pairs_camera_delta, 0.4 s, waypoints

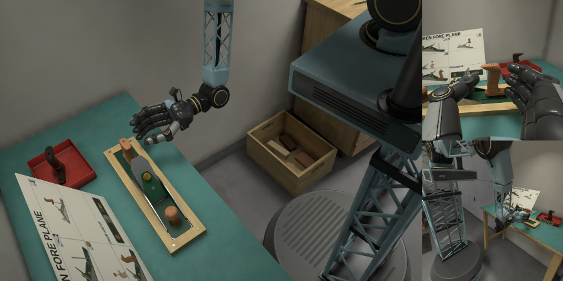R -212 -21 1112, -80 50 -32, -56 -46 69, 55, tips 0 -40 176, 30 38 178, 0 38 178, -30 38 178. Base. Camera 923, -8 -66 -75

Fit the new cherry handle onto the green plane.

position x=+3 y=-5 z=-3 rotation rx=-0.2 ry=-0.3 rz=-0.1 grip=+1 thumb thumb_x=+0 thumb_y=-1 thumb_z=+0 index index_x=+0 index_y=+1 index_z=+0 middle middle_x=+0 middle_y=+0 middle_z=+0 ring ring_x=+0 ring_y=+1 ring_z=+0 | base forward=+0 left=+0 turn_left=+0.0
